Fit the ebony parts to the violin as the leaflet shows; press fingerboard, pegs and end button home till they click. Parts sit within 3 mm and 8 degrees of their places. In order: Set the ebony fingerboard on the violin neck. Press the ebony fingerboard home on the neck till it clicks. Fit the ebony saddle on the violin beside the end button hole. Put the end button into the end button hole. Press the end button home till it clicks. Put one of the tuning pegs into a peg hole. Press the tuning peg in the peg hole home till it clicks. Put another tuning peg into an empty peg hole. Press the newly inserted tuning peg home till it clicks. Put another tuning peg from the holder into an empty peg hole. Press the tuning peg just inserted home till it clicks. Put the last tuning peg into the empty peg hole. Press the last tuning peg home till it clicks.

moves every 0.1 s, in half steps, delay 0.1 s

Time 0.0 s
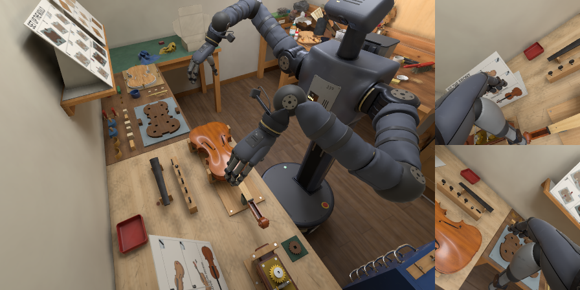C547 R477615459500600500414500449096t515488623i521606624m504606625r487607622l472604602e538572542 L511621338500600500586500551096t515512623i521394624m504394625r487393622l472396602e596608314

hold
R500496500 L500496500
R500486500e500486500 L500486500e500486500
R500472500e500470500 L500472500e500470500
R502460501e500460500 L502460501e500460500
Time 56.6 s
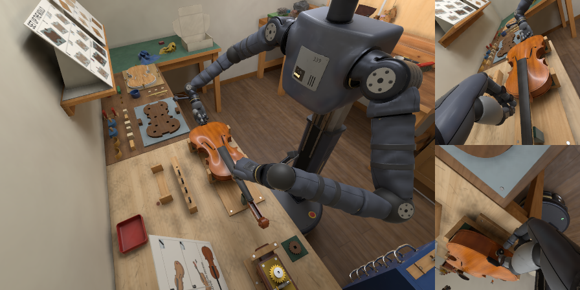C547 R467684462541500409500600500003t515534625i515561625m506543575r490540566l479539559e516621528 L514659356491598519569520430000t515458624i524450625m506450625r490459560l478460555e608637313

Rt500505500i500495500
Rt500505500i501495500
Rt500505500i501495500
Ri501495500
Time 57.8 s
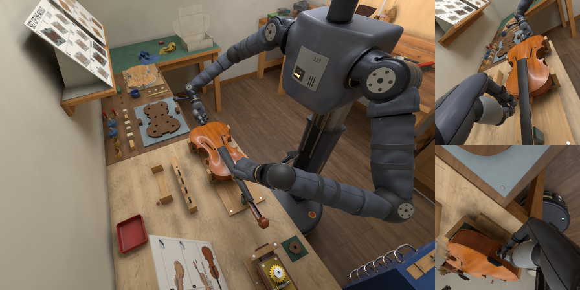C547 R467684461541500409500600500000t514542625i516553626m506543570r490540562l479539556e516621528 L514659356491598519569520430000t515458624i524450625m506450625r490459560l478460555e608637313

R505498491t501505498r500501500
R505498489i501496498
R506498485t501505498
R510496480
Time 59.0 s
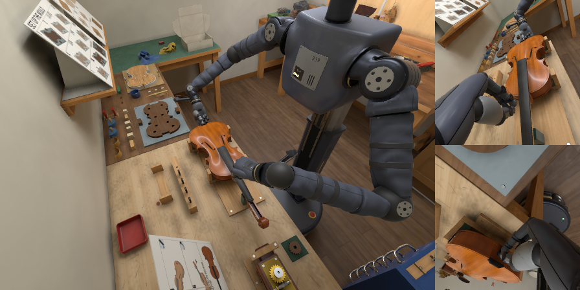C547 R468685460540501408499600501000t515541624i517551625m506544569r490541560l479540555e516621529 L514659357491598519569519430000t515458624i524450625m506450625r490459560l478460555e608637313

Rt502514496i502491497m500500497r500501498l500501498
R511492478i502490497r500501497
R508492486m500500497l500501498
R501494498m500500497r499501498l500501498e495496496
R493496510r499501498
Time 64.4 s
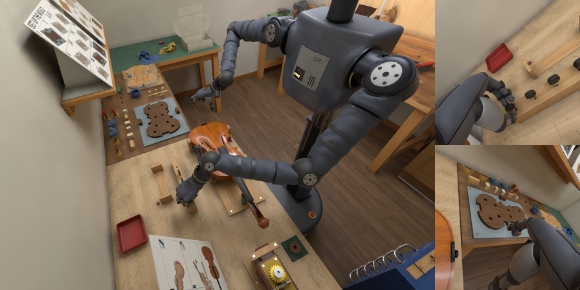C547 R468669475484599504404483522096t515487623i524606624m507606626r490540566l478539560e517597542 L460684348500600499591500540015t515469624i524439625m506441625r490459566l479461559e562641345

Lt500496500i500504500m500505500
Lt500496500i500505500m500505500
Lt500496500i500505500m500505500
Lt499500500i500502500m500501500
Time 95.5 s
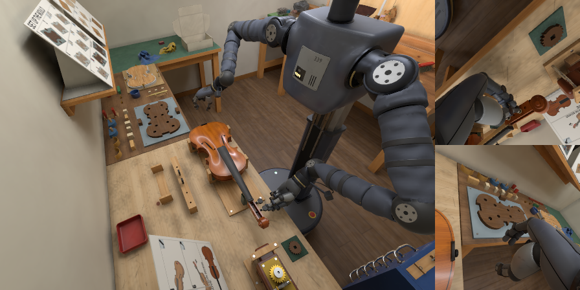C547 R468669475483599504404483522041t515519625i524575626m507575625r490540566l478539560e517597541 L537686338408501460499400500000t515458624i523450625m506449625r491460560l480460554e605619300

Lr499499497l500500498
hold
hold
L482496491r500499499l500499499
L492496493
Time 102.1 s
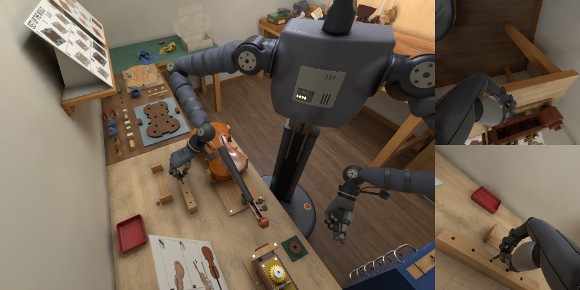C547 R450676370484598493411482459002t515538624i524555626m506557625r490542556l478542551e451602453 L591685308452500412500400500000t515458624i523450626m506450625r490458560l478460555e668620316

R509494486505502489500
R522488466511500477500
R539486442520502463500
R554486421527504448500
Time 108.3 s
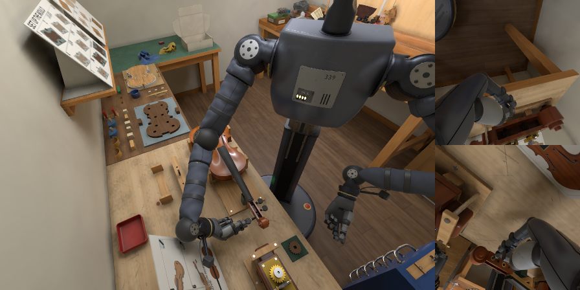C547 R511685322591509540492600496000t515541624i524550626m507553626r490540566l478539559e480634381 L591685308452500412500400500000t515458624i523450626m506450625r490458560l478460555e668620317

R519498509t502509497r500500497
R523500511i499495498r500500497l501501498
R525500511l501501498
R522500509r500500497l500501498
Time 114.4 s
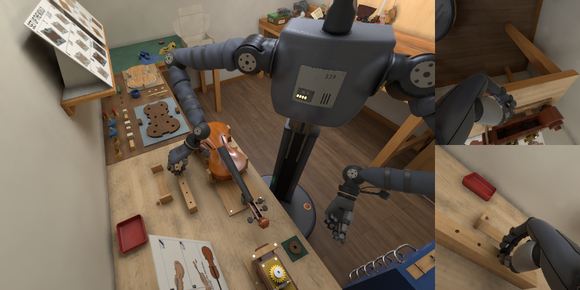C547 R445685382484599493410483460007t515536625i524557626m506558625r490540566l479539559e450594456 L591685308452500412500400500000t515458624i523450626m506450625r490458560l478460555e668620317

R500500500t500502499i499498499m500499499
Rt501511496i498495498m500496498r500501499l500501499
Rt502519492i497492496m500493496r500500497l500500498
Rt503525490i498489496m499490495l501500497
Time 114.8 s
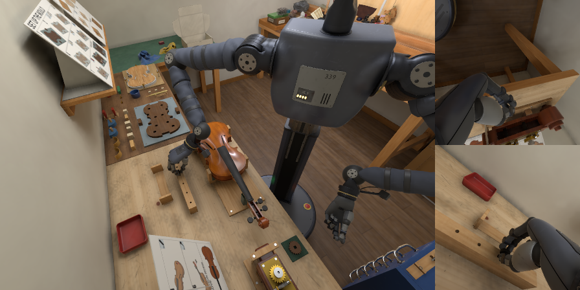C547 R445685382485599493410483460004t515537625i524556626m506557625r490540565l479539559e450594456 L591685308452500412500400500000t515458624i523450626m506450625r490458560l478460555e668620317

Rt503523490i498488495r500500497l501500497
Rm499489495r500500497
Rl500500498
R501498502t503522491r499500497l500500498
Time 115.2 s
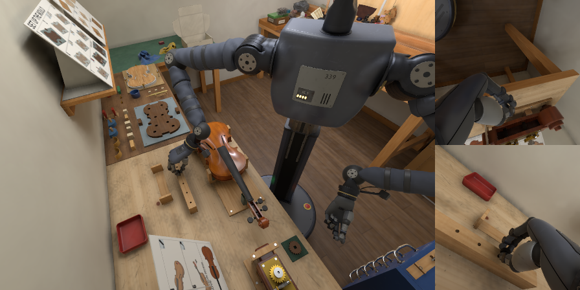C547 R445685382485599493410483460002t515538624i524555626m506557625r491540561l479539556e450594456 L591685308452500412500400500000t515458624i523450626m506450625r490458560l478460555e668620317

hold
Rr500501497l500501498
R500500500
hold
R500496500r499501499l500501498
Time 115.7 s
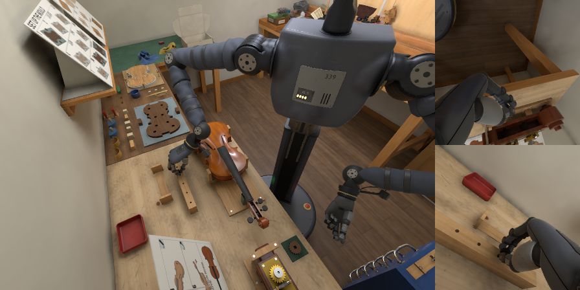C547 R445684382484599493410483460002t515538624i524555625m506557625r490540558l479540553e450594456 L591685308452500412500400500000t515458624i523450626m506450625r490458560l478460555e668620317

R500488500
R500478500
R500468500r500501499l500501499
R500468500
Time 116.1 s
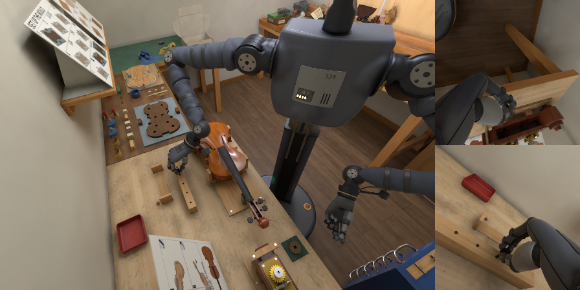C547 R445682382485599493410483460002t515538624i524555625m506557625r490541557l478541551e450591456 L591685308452500412500400500000t515458624i523450626m506450625r490458560l478460555e668620317

R500474500
R500484500
hold
hold
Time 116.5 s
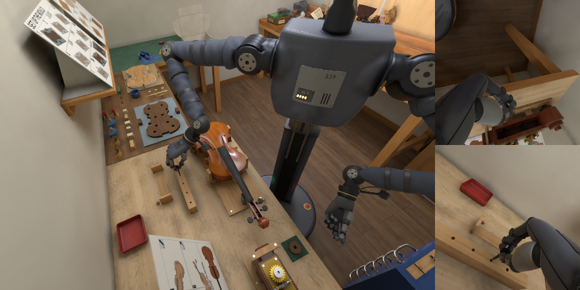C547 R445676382484599493410483460002t515538624i524555625m506557625r490542556l478542551e449586456 L591685308452500412500400500000t515458624i523450626m506450625r490458560l478460555e668620317

hold
R509494486506500491500
R519488469512502479500
R535486447518502467500
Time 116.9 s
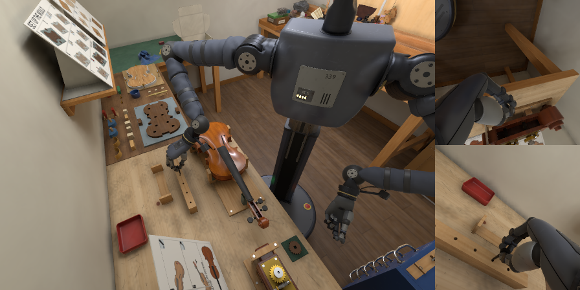C547 R446675380490599496409489460002t515538624i524555625m506557625r490542556l478542551e449587456 L591685308452500412500400500000t515458624i523450626m506450625r490458560l478460555e668620317

R547486428522502456500e500572463
R557490416525502449500e503596436
R564496411528502447500e508608410
R568500410529502444500
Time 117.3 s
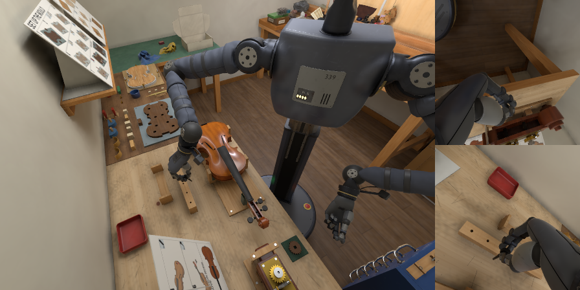C547 R458673364523596512411526463002t515538624i524555625m506556625r490542556l478542551e449601448 L591685308452500412500400500000t515458624i523450626m506450625r490458560l478460555e668620317

R570502409529502444500
R569504412530502446500
R572508415530502446500
R577518426528502447500
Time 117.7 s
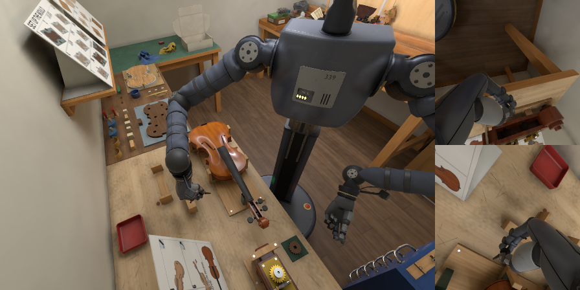C547 R474673345561573530431568475002t515538624i524555625m506556625r490542556l478542551e453621421 L591685308452500412500400500000t515458624i523450626m506450625r490458560l478460555e668620317

R582530440527502448500
R586540454526504451500e552526415
R584546466524504455500e547516426
R574544476520504463500
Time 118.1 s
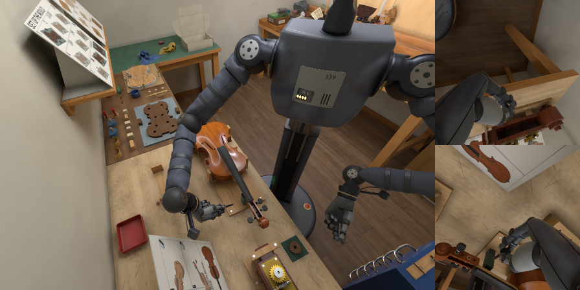C547 R494678332584536541464593492002t515538624i524555625m506556625r490542556l478542551e464629397 L591685308452500412500400500000t515458624i523450626m506450625r490458560l478460555e668620317

R558538485514502472500
R538526492508502484500
R522516499502502493500
R508508501
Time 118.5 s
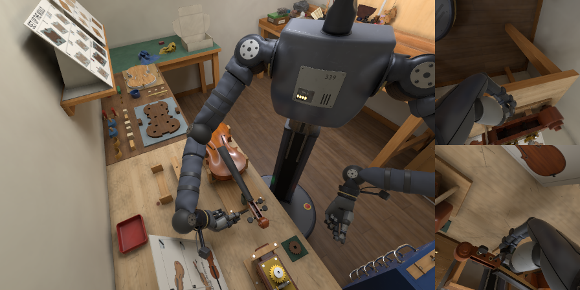C547 R505684329589516542482598501002t515538624i524555625m506556625r490542556l478542551e474633387 L591685308452500412500400500000t515458624i523450626m506450625r490458560l478460555e668620317

hold
R498500501501500502500
Rt504522491i497488495m499489494r500501499
R500500500
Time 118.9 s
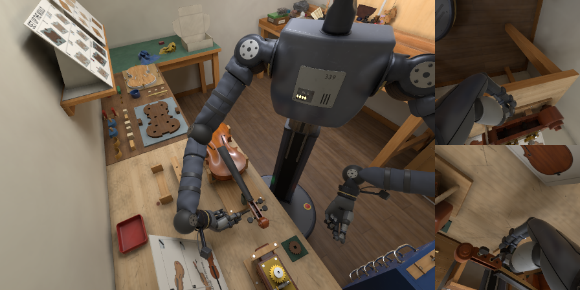C547 R506685329590515542482598502002t515538624i524555625m506556625r490542556l478542551e474633387 L591685308452500412500400500000t515458624i523450626m506450625r490458560l478460555e668620317

R501500502
R505500504499500498500
R509502506
R512500506
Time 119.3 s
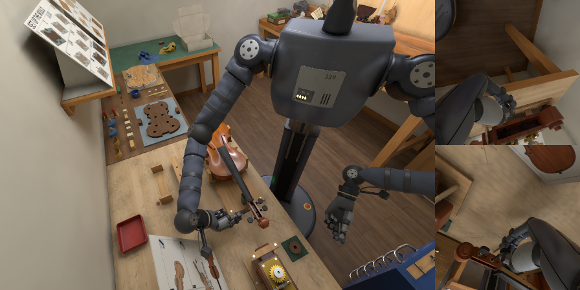C547 R507685329590515542483598501002t515538624i524555625m505556625r490543556l478542550e474634387 L591685308452500412500400500000t515458624i523450626m506450625r490458560l478460555e668620317

R514500505
R515500507
R520500510
R524500512
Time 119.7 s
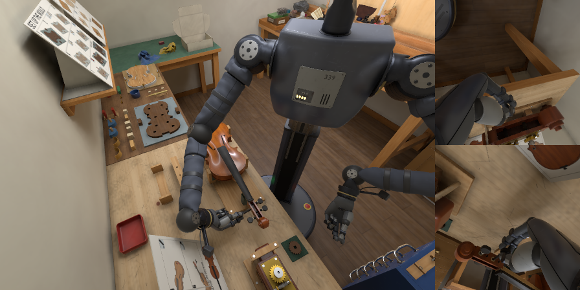C547 R508685330590516541482598501002t515538624i524555625m505556624r490543556l478542550e474635389 L591685308452500412500400500000t515458624i523450626m506450625r490458560l478460555e668620316

R525500511
R511498505t505516494i496485494m500496499
hold
hold
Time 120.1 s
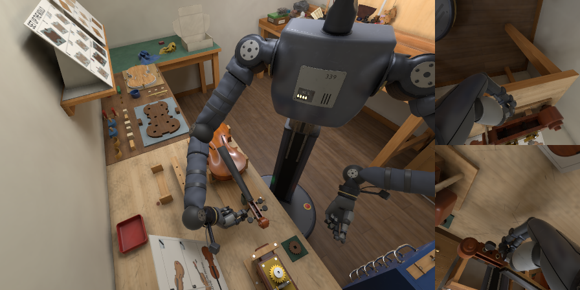C547 R512685332590515542483598501000t513543623i525556626m505550622r490543555l478542550e475636390 L592685308452500412500400500000t515458624i523450626m506450625r490458560l478460555e668620317

R500500500t506516493i495484493 L500500500
hold
hold
R496500498
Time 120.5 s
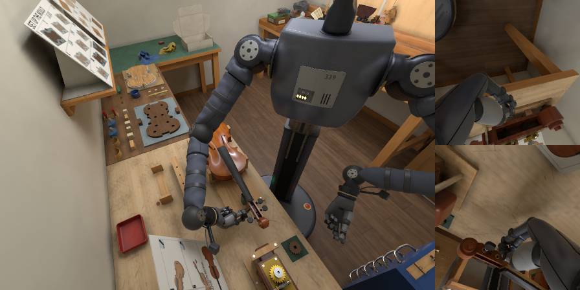C547 R512685332590515542483598501000t513543623i526555626m505550623r490543555l478542550e475636390 L592685308452500412500400500000t515458624i523450626m506450625r490458560l478460555e668620317

R492500496t507516493i494484493m500495497
R489498495
R485498493
R484498492
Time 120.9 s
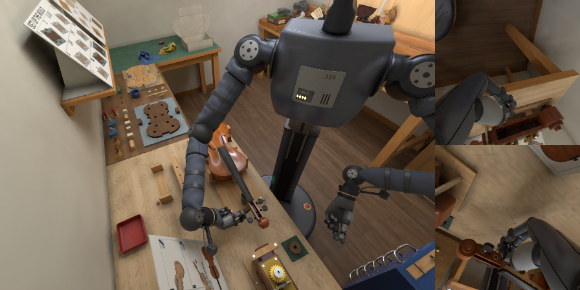C547 R510685331590515542483599501000t514543623i528554625m505550622r490543555l478542550e475636390 L591685308452500412500400500000t515458624i523450626m506450625r490458560l478460555e668620317

R485498493503502500500t508516494i492484493
R488500497510508500500
R492500499517514500500
R496498501523520501500
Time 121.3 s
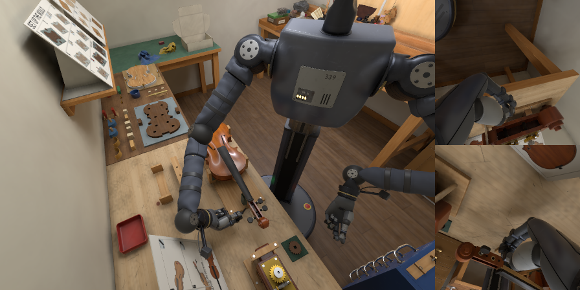C547 R507685330591513539483598507000t514542623i522557626m505549622r490543555l478542550e475634388 L591685308452500412500400500000t515458624i523450626m506450625r490458560l478460555e668620317

R497498502527522503500
R498500504528524501500
R498500504530524500500e494494499
R496500505530524500500
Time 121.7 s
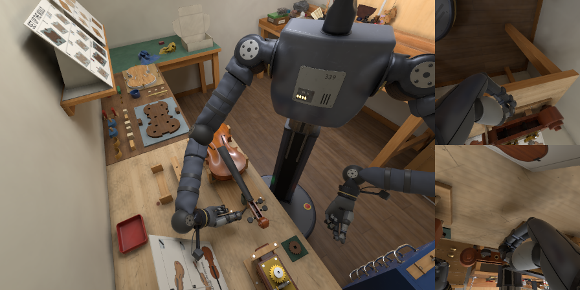C547 R507684329597507524486594530000t515542624i521557627m505548622r490543555l478542550e475635387 L592685308452500412500400500000t515458624i523450626m506450625r490458560l478460555e668620317

R495500504528524501500e492496503
R498500504528522501500
R498498504528522501500
R501500504530524500500e492498509
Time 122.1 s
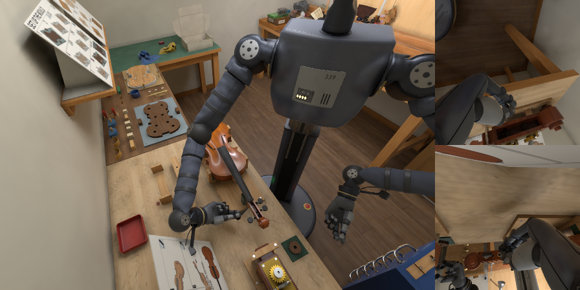C547 R506684330600504507493585552000t515542624i521557627m505548622r490543555l478542550e474634388 L591685308452500412500400500000t515458624i523450626m506450625r490458560l478460555e668620317

R499500506530524500500
R497498502527522500500
R500498503527522500500
R500498503521518502500
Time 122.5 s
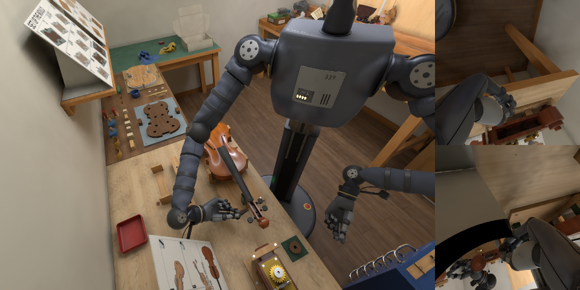C547 R506684330599504490504571570000t515542624i521557627m505548622r490543555l478542550e472634390 L591685308452500412500400500000t515458624i523450626m506450625r490458560l478460555e668620317

R500498503513512501500
R500498503507506500500
hold
R500500500t506517493
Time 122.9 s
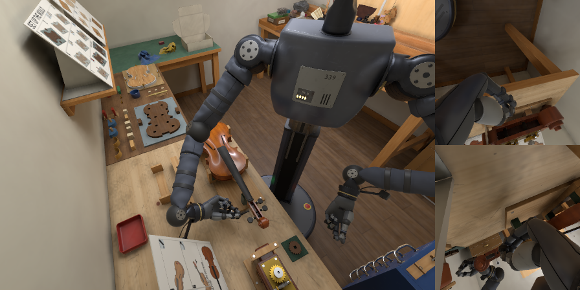C547 R506684330598506483510564576000t515542624i521557627m505548622r490543555l478542550e472635392 L591685308452500412500400500000t515458624i523450626m506450625r490458560l478460555e668620317

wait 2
R500500500494498502500
R500500500485498503500
R501500502478498507500
R501500502473496510500e481496531
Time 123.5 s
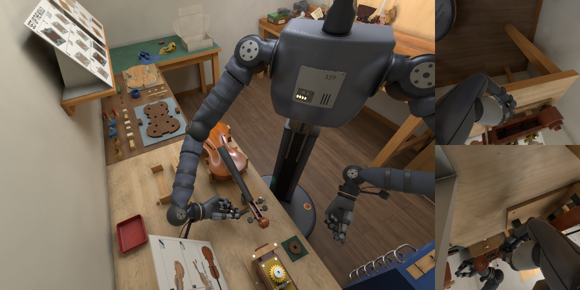C547 R506684330598506483508567574000t514542624i521557627m505548622r490543555l478542550e471635393 L592685308452500412500400500000t515458624i523450626m506450625r490458560l478460555e668620317

R501500502471496511500
R501500502471496511500
R501500502470498510500
R501500502470498510500t505516493i499480491
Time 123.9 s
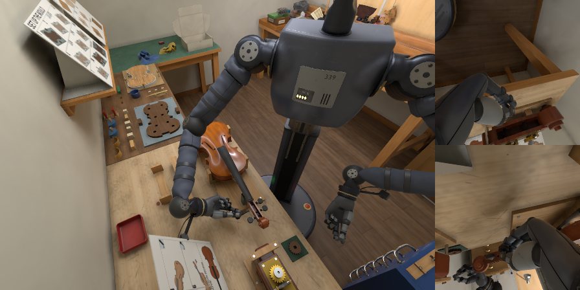C547 R506684330598511484500583556000t514542624i521557627m505548622r490543555l478542550e468635401 L591685308452500412500400500000t515458624i523450626m506450625r490458560l478460555e668620317

R501498502470496510500
R501498502473496510500t504516494i498481492
R501500502479498508500t505516494i495485493
R501500502484498505500
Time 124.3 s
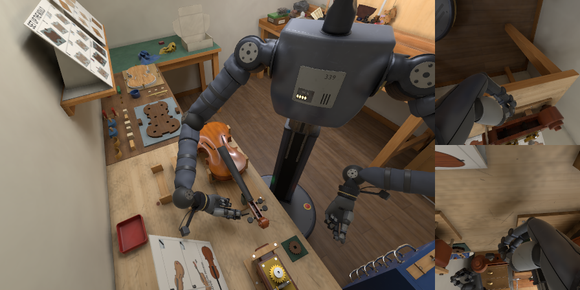C547 R507684330597516484491593536000t514542623i527554625m505549622r490543555l478542550e466635408 L591685308452500412500400500000t515458624i523450626m506450625r490458560l478460555e668620317

R500500500491500502500
hold
R500500500
Rt507516494i495484493
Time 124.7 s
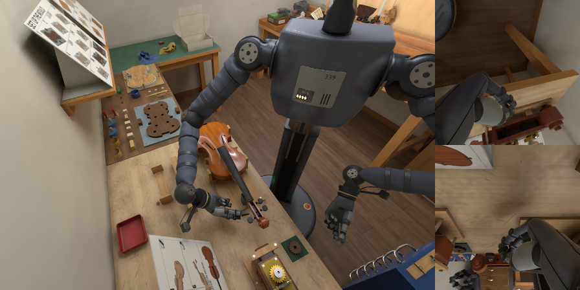C547 R507684330597516483489595529000t514542623i526555626m505549622r490543555l478542550e465635411 L591685308452500412500400500000t515458624i523450626m506450625r490458560l478460555e668620317

hold
hold
R500502500502498496500
R500502500506494491500
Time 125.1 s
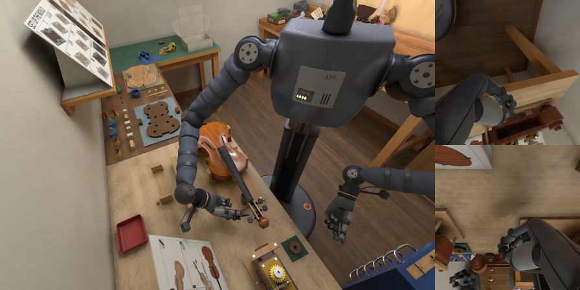C547 R507684331597516483489595529000t514542623i527554625m505549622r490543555l478542550e465635411 L591685308452500412500400500000t515458624i523450626m506450625r490458560l478460555e668620317

R503502500508490484500
R503504500509490478500
R503506500511490477500
R503504500511488477500t508516494i492484493
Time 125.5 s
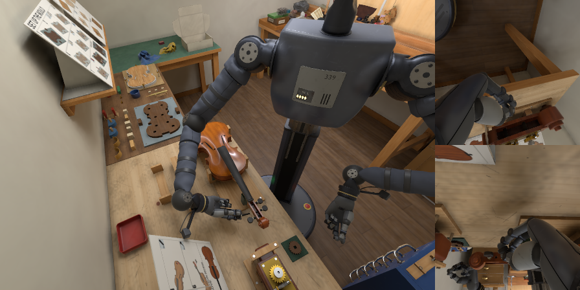C547 R507685331599506490498594534000t514542623i527554625m505549622r490543555l478542550e468636405 L591685308452500412500400500000t515458624i523450626m506450625r490458560l478460555e668620317

R503502500507490482500
R503502500506494488500
Rt508517493i498480491
hold
